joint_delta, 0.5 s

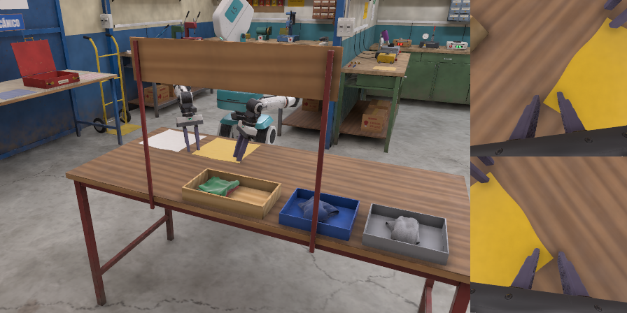R joints 74 0 -68 45 67 -76 -5, 638 25 829, 19 24 -95, 72 -69 -3, 39. L joints 70 38 -63 62 79 -79 -25, 634 273 829, 20 -24 -95, -69 -72 4, 37. Torso joints 317. Base. Camera 2105 992 1523, -82 -41 -39, -44 90 0

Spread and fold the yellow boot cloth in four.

R490501497501496510499500 L500501479495510519497500 B500500500
